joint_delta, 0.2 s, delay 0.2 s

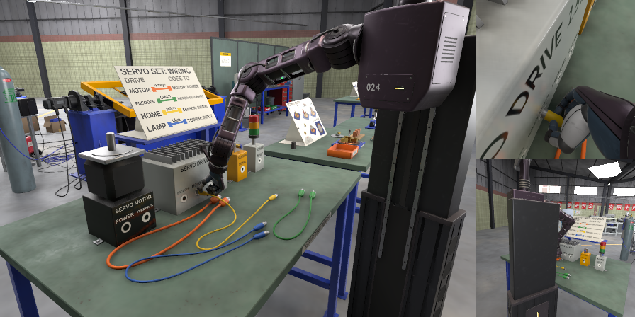R joints 48 72 -104 85 47 -42 -140, 352 -496 45, 67 -20 -71, -74 -27 -62, 4, tips 15 27 89, 15 50 91, 6 37 56, -8 33 51, -18 33 46. Torso joints 869. Base. Camera 808 360 471, -56 -78 -29, -81 59 -1

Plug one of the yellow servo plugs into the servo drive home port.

R498501502520484487520496t501512494i503486491m500500498r500500498l500500498 B500500500
